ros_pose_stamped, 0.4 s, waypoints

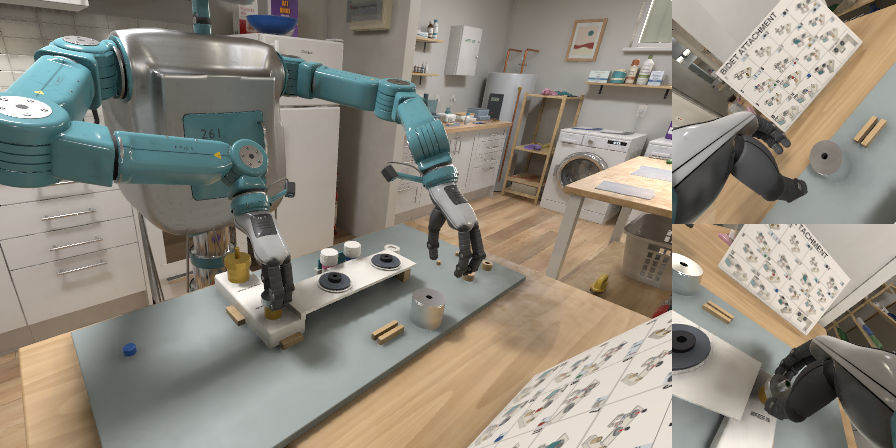R 475 -133 88, 2 0 -100, 95 -32 2, 33, tips 15 22 124, 24 69 125, 7 70 125. L 640 133 126, 2 0 -100, -97 26 -2, 52, tips 15 -13 125, 24 -80 126, 6 -80 125. Base. Camera 898 -439 436, -63 67 -39, 71 70 5
right_pose: {position: {x: 0.4751, y: -0.1334, z: 0.0876}, orientation: {x: 0.812, y: 0.584, z: 0.007, w: 0.007}}
right_gripper: {position: 0.0331}
right_thumb: {thumb_x: 0.0147, thumb_y: 0.0217, thumb_z: 0.1243}
right_index: {index_x: 0.0240, index_y: 0.0690, index_z: 0.1250}
right_middle: {middle_x: 0.0068, middle_y: 0.0704, middle_z: 0.1249}
left_pose: {position: {x: 0.6396, y: 0.1330, z: 0.1257}, orientation: {x: -0.609, y: 0.793, z: -0.008, w: 0.007}}
left_gripper: {position: 0.0521}
left_thumb: {thumb_x: 0.0154, thumb_y: -0.0133, thumb_z: 0.1248}
left_index: {index_x: 0.0240, index_y: -0.0804, index_z: 0.1257}
left_middle: {middle_x: 0.0060, middle_y: -0.0804, middle_z: 0.1255}
base: {forward: 0.0000, left: 0.0000, turn_left: 0.000}

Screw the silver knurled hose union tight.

right_pose: {position: {x: 0.4750, y: -0.1344, z: 0.0878}, orientation: {x: 0.967, y: 0.255, z: 0.002, w: 0.014}}
right_gripper: {position: 0.0191}
right_thumb: {thumb_x: 0.0176, thumb_y: 0.0334, thumb_z: 0.1223}
right_index: {index_x: 0.0230, index_y: 0.0634, index_z: 0.1237}
right_middle: {middle_x: 0.0065, middle_y: 0.0654, middle_z: 0.1233}
left_pose: {position: {x: 0.6397, y: 0.1329, z: 0.1266}, orientation: {x: -0.609, y: 0.793, z: -0.008, w: 0.007}}
left_gripper: {position: 0.0523}
left_thumb: {thumb_x: 0.0156, thumb_y: -0.0130, thumb_z: 0.1248}
left_index: {index_x: 0.0240, index_y: -0.0806, index_z: 0.1257}
left_middle: {middle_x: 0.0059, middle_y: -0.0805, middle_z: 0.1254}
base: {forward: 0.0000, left: 0.0003, turn_left: 0.000}
